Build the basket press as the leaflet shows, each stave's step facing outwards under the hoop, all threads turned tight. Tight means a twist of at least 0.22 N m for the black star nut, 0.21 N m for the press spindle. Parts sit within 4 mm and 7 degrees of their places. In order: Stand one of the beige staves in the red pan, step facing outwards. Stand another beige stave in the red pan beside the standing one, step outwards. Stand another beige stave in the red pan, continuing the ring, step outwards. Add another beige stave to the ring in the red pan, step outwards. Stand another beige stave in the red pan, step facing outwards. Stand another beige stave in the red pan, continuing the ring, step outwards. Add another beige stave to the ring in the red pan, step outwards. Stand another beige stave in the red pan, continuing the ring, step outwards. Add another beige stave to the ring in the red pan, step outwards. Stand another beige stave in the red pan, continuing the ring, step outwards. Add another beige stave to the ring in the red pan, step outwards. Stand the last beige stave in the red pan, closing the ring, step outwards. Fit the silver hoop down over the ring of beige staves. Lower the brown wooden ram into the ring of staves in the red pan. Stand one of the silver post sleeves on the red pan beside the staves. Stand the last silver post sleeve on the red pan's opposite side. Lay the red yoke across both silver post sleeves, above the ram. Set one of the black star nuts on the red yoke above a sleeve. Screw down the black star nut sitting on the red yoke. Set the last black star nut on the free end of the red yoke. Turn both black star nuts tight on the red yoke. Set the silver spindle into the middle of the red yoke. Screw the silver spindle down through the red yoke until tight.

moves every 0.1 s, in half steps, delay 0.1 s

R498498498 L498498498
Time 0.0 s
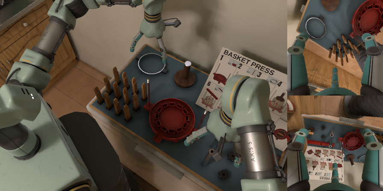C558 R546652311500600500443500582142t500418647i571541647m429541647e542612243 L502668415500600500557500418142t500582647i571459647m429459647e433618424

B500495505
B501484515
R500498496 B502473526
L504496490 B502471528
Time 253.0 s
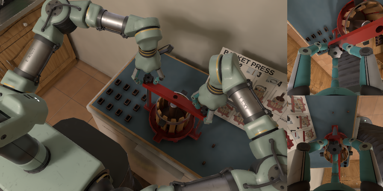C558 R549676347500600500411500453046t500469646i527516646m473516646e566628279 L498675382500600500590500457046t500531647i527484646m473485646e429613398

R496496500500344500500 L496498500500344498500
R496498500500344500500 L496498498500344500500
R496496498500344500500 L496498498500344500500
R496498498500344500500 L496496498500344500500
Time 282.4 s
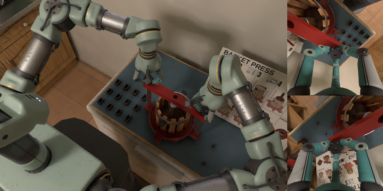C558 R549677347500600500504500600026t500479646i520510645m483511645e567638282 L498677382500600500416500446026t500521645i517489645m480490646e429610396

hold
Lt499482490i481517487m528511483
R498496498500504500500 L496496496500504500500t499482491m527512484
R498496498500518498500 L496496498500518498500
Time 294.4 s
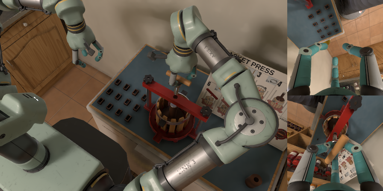C558 R523654365500600500557500582013t500487646i513508647m487508647e549602299 L442658393501600500453500412046t500531646i527484647m473485647e372602401

hold
R498496498
hold
R500496496
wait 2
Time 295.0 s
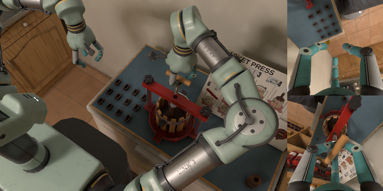C558 R523654365500600500557500582013t500487646i513508647m487508647e549603300 L442658393501600500453500412046t500531646i527484647m473485647e372602401

R500500496
R500504496
R498510496
R498512496
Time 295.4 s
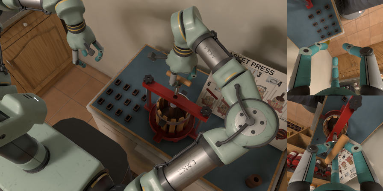C558 R523655365500600500557500582013t500487646i513508647m487508647e549603299 L442658393501600500453500412046t500531646i527484647m473485647e372602401

R498512496502500500500
R500512496
R500512496
R498512496
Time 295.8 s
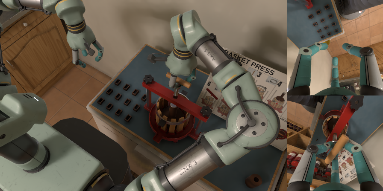C558 R523657365500600501557499582013t500487646i513508647m487508647e550604299 L442658393501600500453500412046t500531646i527484647m473485647e372602401

R498512496
R498512498
R500512498
R500512498
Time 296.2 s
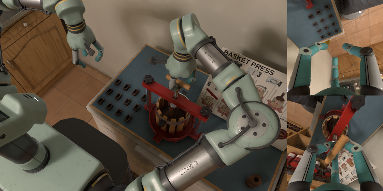C558 R523659365500600501557499582013t500487646i513508647m487508647e551605299 L442658393501600500453500412046t500531646i527484647m473485647e372602401

R500514496
R498514496
R498514496
R498512498
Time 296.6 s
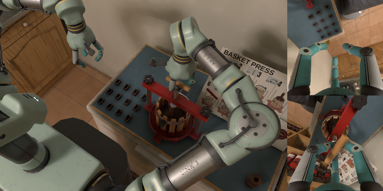C558 R523662364500600501557499582013t500487646i513508647m487508647e552607300 L442658393501600500453500412046t500531646i527484647m473485647e372602401

R498512498
R498512498
R500510496
hold
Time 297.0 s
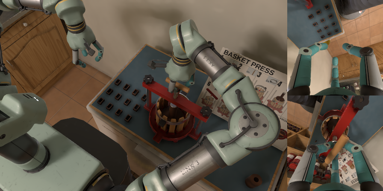C558 R523664365500600501557499582013t500487646i513508647m487508647e552608300 L442658393501600500453500412046t500531646i527484647m473485647e372602401

hold
hold
R500500496500522498500
R500500496500548498500
R500502498500582498500
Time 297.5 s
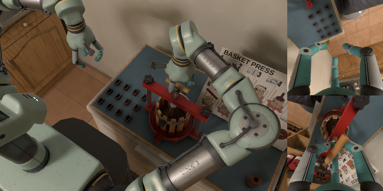C558 R523665365501600501561499579013t500487646i513507647m487508647e553609300 L442658393501600500453500412046t500531646i527484647m473485647e372602401

R500502498500608500500
R502502498500628500500
R502502496498644500500
R502502496498652500500
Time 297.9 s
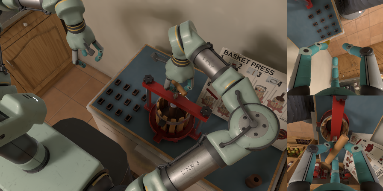C558 R523665365501600501590498544013t500487646i513507647m487508647e553610300 L442658393501600500453500412046t500531646i527484647m473485647e372602401

R502502496500658500500
R502502496500658500500
R502502496500660500500
R502502494500660500500
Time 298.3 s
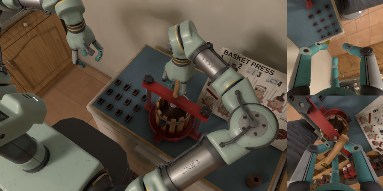C558 R523665365501600500594499465013t500486646i513507647m487508647e553612301 L442658393501600500453500412046t500531646i527484647m473485647e372602401

R502502494500660500500
R502502494500660500500
R502502494500658500500t500522487i472485479m526484480
R502502494500658500500e510532508
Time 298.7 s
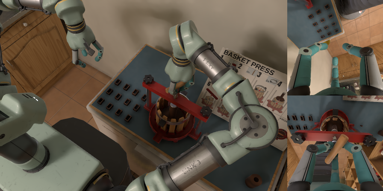C558 R523665365501600499537499407013t500486647i513507647m487508647e554614302 L442658394501600500453500412046t500531646i527484647m473485647e372602401

R502502494500658500500
R500502494500660500500
R500502494500652500500
R500502494500612500500
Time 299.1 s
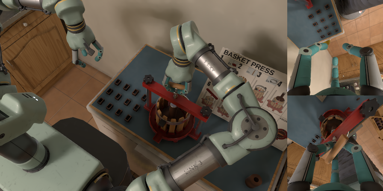C558 R523666364500600499456499410013t500486647i512507647m487508647e556618303 L442658394501600500453500412046t500531646i527484647m473485647e372602401

R500502494500568500500
hold
R500500494
hold
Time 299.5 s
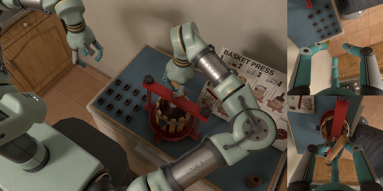C558 R523666364499600500419499442013t500486647i512507647m487508647e556621303 L442658394501600500453500412046t500531646i527484647m473485647e372602401

hold
R500496496
hold
hold
hold
R500496496500500500500
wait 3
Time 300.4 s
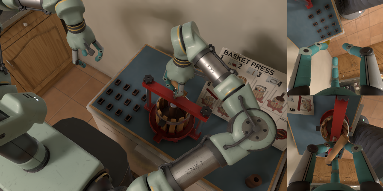C558 R523666364499600499417499444013t500486647i512507647m487508647e556621303 L442658393501600500453500412046t500531646i527484647m473485647e372602401

Rt500521488i473485481m525485481
R500498496t500510495i486492493m513492493
R500500494500498500500t500499500i501500500m499500500
Rt500498500i502501500m499501500
Rt500498500i503502500m497502500
Rt500497500i504502500m497502500
Rt500492500i508504500m493504500
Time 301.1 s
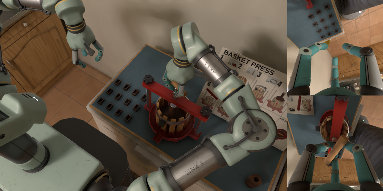C558 R523666364499600499418499443019t500483647i514509647m485509647e556621303 L442658393501600500453500412046t500531646i527484647m473485647e372602401

Rt500484499i511506499m489506499
Rt500489500
Rt500495500i506503500m495503500
Rm498501500
